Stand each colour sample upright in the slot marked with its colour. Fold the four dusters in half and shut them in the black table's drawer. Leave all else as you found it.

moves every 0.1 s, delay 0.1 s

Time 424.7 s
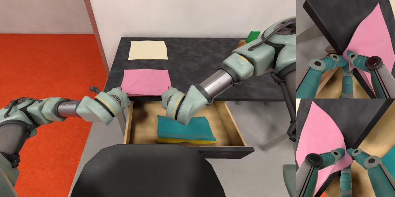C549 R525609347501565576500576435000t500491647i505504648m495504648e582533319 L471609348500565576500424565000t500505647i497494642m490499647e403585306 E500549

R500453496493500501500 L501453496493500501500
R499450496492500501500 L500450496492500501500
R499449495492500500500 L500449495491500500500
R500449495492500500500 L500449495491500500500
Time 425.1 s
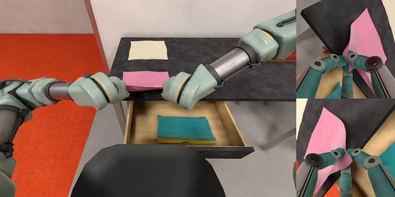C549 R525596346500571571500571429000t500491647i505504648m495504648e585519314 L471596347500570571501429570000t500505647i497494642m490499647e404569312 E500549

R500450494491500500500e509475482 L501449494491500500500e501447504
R501450494491500500500e513468475 L502450494491500500500e503451502
R503450494489500500500 L503450493489500500500
R504450494488500500500 L505451493488500500500
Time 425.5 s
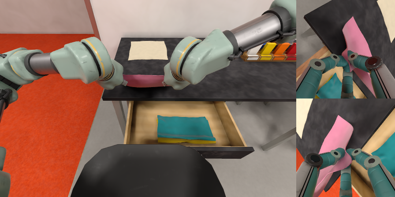C549 R525580345501577563500563423000t500491647i505504648m495504647e589508306 L471580345500577564501436577000t500505647i497494642m490499647e404550314 E500549

R506451492487500500500 L506450491486500500500
R508452491486500500500 L509452491486500500500
R514458491486500500500 L515458491486500500500
R522465491487500500500 L523465491487500500500
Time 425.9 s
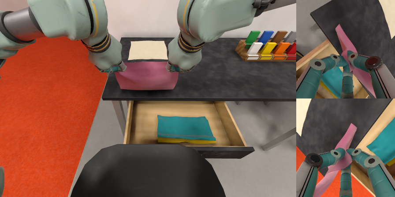C549 R527564343501585552500552415000t500491647i505504648m495503647e593498297 L473564343500585552500448585000t500505647i497494642m490499647e406533313 E500549

R532475492488500500500 L533475492488500500500e534474507
R540483492488500500500 L540483492488500500500
R545492493488500500500 L545491493488500500500
R547498494487500500500 L546498494488500500500
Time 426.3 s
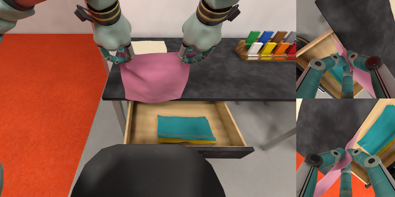C549 R535555340501592539500539408000t500490647i505504648m495503647e600496291 L482555340500592539500461592000t500505647i497494642m490499647e416522314 E500549

R547504495487500500500 L546505495488500500500
R546509496487500500500 L546510496487500500500
R545513497487500500500 L545513497487500500500
R544516498487501499500 L543516498487500500500e545514511
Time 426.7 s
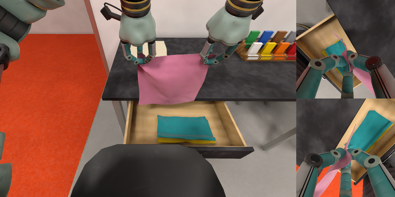C549 R550556338500597526500526403000t500490647i505504648m495503647e610501286 L497556338499597526500474597000t500505647i497494642m490500647e430519317 E500549

R541520499487501499500 L540520498487500499500e543520511
R537524499487500499500 L536525498488500499500e539526511
R530527499488500499500 L530527499489500499500
R523527499490500500500 L523528499490500499500
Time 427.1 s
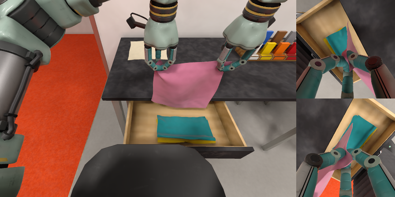C549 R564563337500599511500511401000t500490647i505504648m495503647e617508284 L511563337499599511500489599000t500505647i497495642m490500647e444523320 E500549

R515525500493500500500 L515525500493500500500
R509521499496500500500 L509522499
R504515499498500499500 L504515499498500500500
R501510499 L501510499
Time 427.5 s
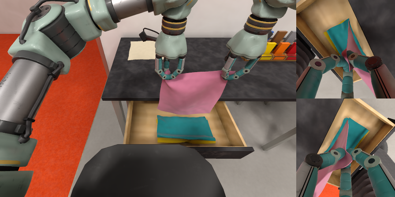C549 R571572337500600501500501400000t500490647i505504648m495503647e619514286 L517572337499600501500499600000t500505647i497495642m490500647e451530322 E500549

R499505499499500500500 L499505499
R499502499
hold
hold
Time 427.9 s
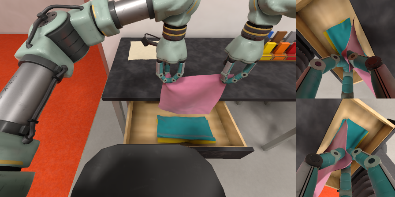C549 R571575337500600500500500400000t500490647i505504648m495503647e620515286 L518575337499600500500500600000t500505647i497495642m490500647e452533323 E500549

hold
hold
hold
R498497499 L498498499
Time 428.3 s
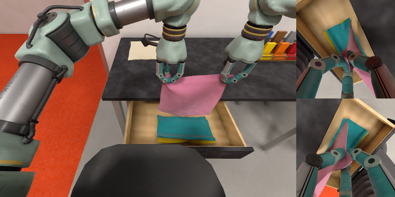C549 R571575337500600500500500400000t500490647i505504648m495503647e620516286 L518575337499600500500500600000t500505647i497495642m490500647e451533323 E500549

L497498499
hold
L498499498
hold
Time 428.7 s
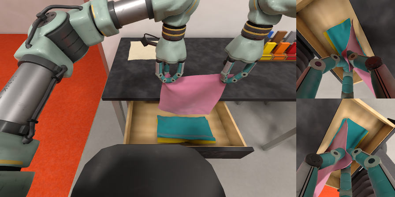C549 R571574337500600500500500400000t500490647i505504648m495503647e620515286 L517575337499600500500500600000t500505647i497495642m490500647e451533323 E500549

hold
L499499499
hold
R499499499
R499501499 L499501499
R499505499 L499504499500501499500
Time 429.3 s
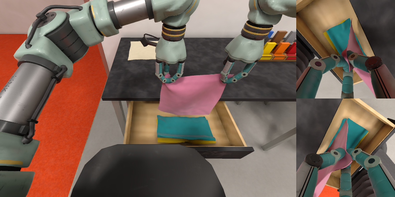C549 R571574337500600500500500400000t500490647i505504648m495503647e620515286 L518575337499600500500500600000t500505647i497495642m490500647e451533323 E500549

R499509497 L499509498
R499514495 L499512496499501499500
R499517491 L499516492
R499519488 L499518488
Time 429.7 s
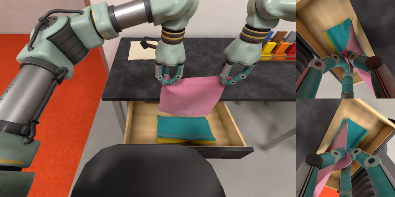C549 R571577337500600500500500400000t500490647i505504648m495503647e621517287 L518577337500600500501500600000t500505647i497495642m490500647e451535323 E500549

R499519484e507509496 L498520484
R499519482 L498519481
R499519480 L498519480
R499518480 L499518479
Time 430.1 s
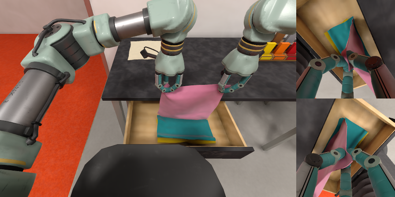C549 R571584332500600500500500400000t500490647i505504648m495503647e623520285 L517584333500600500501500600000t500505647i497495642m490500647e449540324 E500549

R499518479 L499518479
R499518479 L499519479
R499518479 L499518480
R499518480 L499518480e502517501
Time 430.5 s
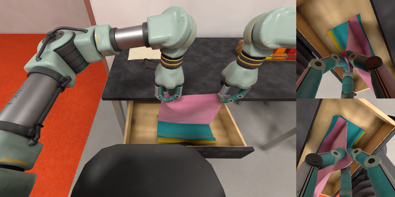C549 R571590326500600500500500400000t500490647i505504648m495503647e626523283 L517590326500600500501500600000t500505647i497495642m490500647e448544325 E500549

R499518480 L499518480e502518501
R499519480 L499518479e501519501
R499518479 L499518479
R499519479 L499519479
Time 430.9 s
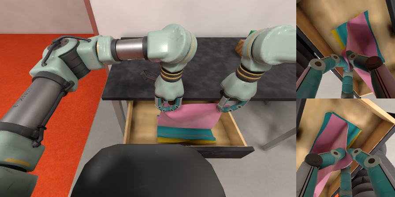C549 R571596320500600500500500400000t500490647i505504648m495503647e628527282 L517596320500600500501500600000t500505647i497495642m490500647e448549325 E500549

R499518480 L499519480
R500517481 L499518480
R499516482 L499516482
R499514484 L499514484
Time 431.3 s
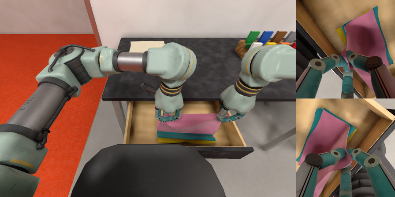C549 R571603314500600500500500400000t500490647i505504648m495503647e631531280 L517603314500600500501500600000t500505647i497495642m490500647e449554325 E500549

R499511487 L499511487
R499508490 L499509489
R499505492
L499502496
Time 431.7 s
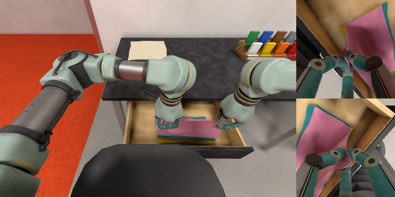C549 R571608309500600500500500400000t500490647i505504648m495503647e632533279 L517608309500600500501500600000t500505647i497495642m490500647e449557325 E500549

hold
hold
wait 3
R499500502 L499501502
R500503505 L498503505
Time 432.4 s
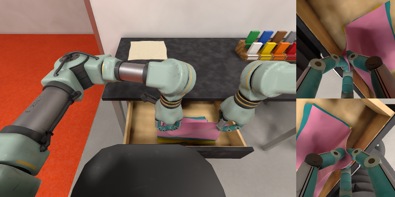C549 R571609308500600500500500400000t500490647i505504648m495503647e632534279 L517609309500600499501501600000t500505647i497495642m490500647e450558325 E500549

R500506508501501500500 L498506510
R500509511 L498508513501499500500
R500512514 L499511516
R500514515 L499514518
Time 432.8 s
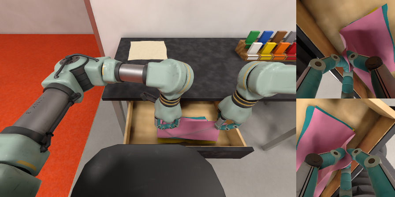C549 R571611311500600500499500400000t500490647i505504648m495503647e632535280 L517611312500600500501500600000t500505647i497495642m490500647e449560325 E500549

R500516516500500500500 L499517518e499524497
R500518515 L499519517
R500519515 L499520516
R500519514 L499520516
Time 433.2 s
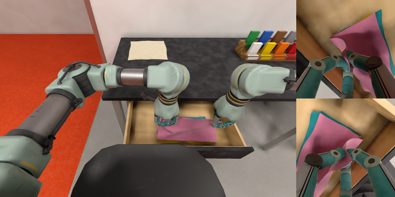C549 R571617317500600500499500400000t500490647i505504648m495503647e630538283 L517617318500600500500500600000t500505647i497495642m490500647e448566324 E500549

R499519513 L499520515
R500520513 L499521514
R500521512 L499521513
R499521512 L499522513
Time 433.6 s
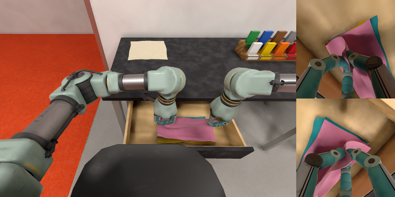C549 R571624321500600500499500400000t500490647i505504648m495503647e629542287 L517624323500600500500500600000t500505647i497495642m490500647e448572323 E500549

R499521511 L499522512
R499520510e493511510 L499521510
R500518507e493509509 L499518508
R500516505 L499516505
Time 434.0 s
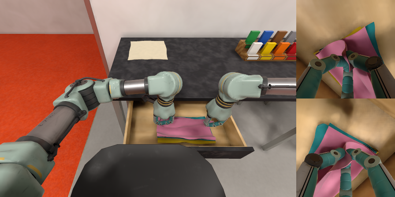C549 R571631325500600500499500400000t500490647i505504648m495503647e627546290 L517631327500600500500500600000t500505647i497495642m490500647e448579321 E500549

R500512503 L499512503
R500509502 L499510501
L499505501
hold
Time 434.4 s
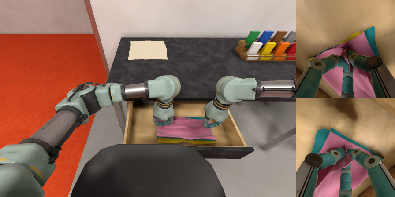C549 R571636327500600500499500400000t500490647i505504648m495503647e626548291 L517636329500600500500500600000t500505647i497495642m490500647e448583319 E500549

R499499499
R499499499
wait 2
R499498500 L499499500
R500498502 L499498502e503503499
R500498503 L499498504e503503499
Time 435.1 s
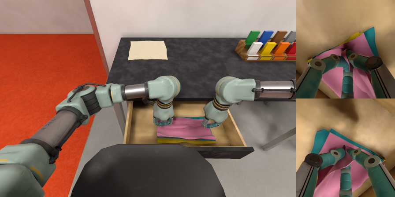C549 R571636327500600500499500400000t500490647i505504648m495503647e626549291 L517636329500600500500500600000t500505647i497495642m490500647e448584319 E500549

R500498504 L499498504e503503499
L499499503
hold
R499499500
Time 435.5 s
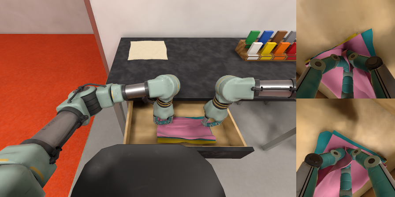C549 R572636328500600500499500400000t500490647i505504648m495503647e625549292 L517636330500600500500500600000t500505647i497495642m490500647e448585319 E500549

hold
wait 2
R499499499499499500500t500525484i471482474m528483475 Lt500478484i484514484m529512477
Rt500509493i488492488m511493489 L499498499499501501500t500494493i499504496m513504490
R499498499t500490498i510505497m490506498 Lt500514499i518493504m494492499
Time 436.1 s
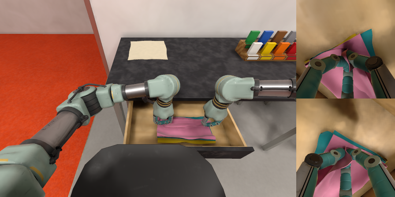C549 R571636328500600500499500400000t500490647i505504648m495503647e625549292 L517636330500600500500500600000t500505647i497494641m490500646e448585319 E500549

R500497499t500483500i518509499m482510500 Lt500520500i525489506m486488501
Rt500481500i521511500m479512501 L499497499500500500500t500522500i528488506m485487501
R500496500t500488501i514508502m485508502 L499497500t500513501i518495503m489490502
R499496501t500496500i506503500m494503500 L499496501t500504500i508500500m496495500
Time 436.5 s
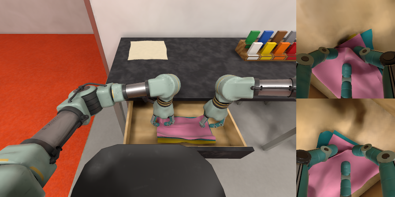C549 R572636328500600499500499400034t500474646i521512646m479512646e625549292 L517636331499600499501501600034t500526646i520485646m478490646e449584319 E500549

R499496502t500501500i501500500m499500500 L499496502i501502500m500498500
R499496502i499500500 L499496502m501500500
R499496502t500501500 L500496502
R499495502 L500495502
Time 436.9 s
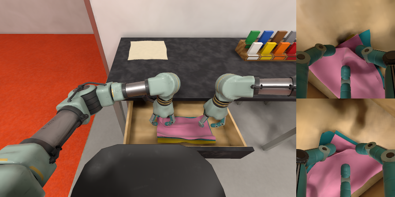C549 R572635329500600499500499400038t500473646i524514646m476514646e625548292 L517635331499600499501501600039t500527646i524486646m476486646e449583319 E500549

R499494502 L500494502
R499492503 L499492502
R499490502 L499491502
R499487502 L499487502
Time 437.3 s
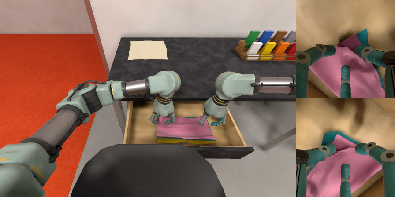C549 R572633330500600499500499400038t500473646i523514646m476513646e625547293 L517633332499600499501501600038t500527646i523486646m476487647e449582320 E500549

R499483501 L499483501
R499477500 L499477501
R499472500 L499472500
R499466499 L499467500
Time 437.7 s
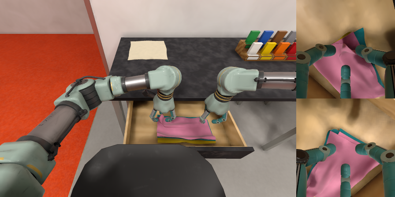C549 R571628330500600499500499400038t500473646i523514646m476513646e625545292 L517628333499600500501500600038t500527646i523486646m476487647e449578321 E500549

R499463499 L499463499
R499460499 L499460499e501470506
R500459499 L499458499e501470505
R499460499 L500460499
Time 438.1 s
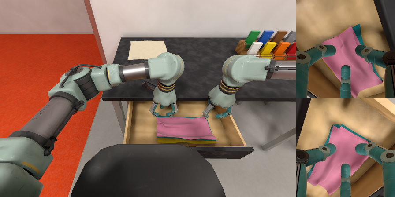C549 R571617331500600500500500400038t500473646i523514646m476513646e625539290 L517617333499600500501500600038t500527646i523486646m476487647e449569323 E500549

R499462499 L500463499
R499468499 L500469499
R499474499 L499474499
R499483499 L499483499
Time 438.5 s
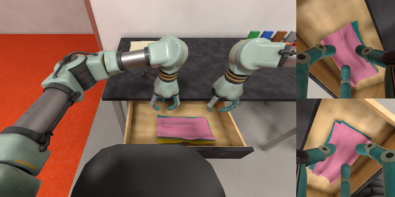C549 R572605331500600500500500400038t500473646i523514646m476513646e626532288 L517605333499600500501500600038t500527646i523486646m476487647e449559325 E500549

hold
hold
hold
hold
R497496502503500500500 L497496501503500500500
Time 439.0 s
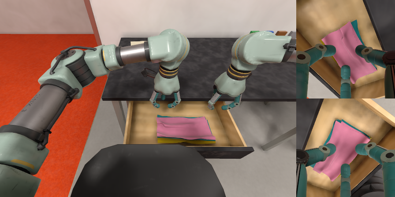C549 R571602331500600499500499400038t500473646i523514646m476513646e625530288 L517602333499600500501500600038t500527646i523486646m476487647e449555325 E500549

R495493505507500500500 L495493504506500500500
R492489510511500500500 L492489508511500500500
R490486513514500500500 L490486511514500499500
R488483517518500500500 L488483515518500499500
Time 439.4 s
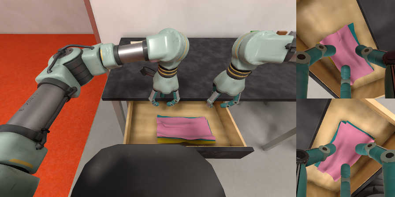C549 R570601333500600507500507400038t500473646i523514646m476513646e626530287 L516601335499600507501493600038t500527646i523486646m476487647e448554325 E500549

R485481520521500500500 L486481518521500499500
R482481524522500500500e494493504 L483481523522500500500e485496500
R480482529522501500500e489494510 L481482527522500500500
R477484535521500500500 L478485534521499500500
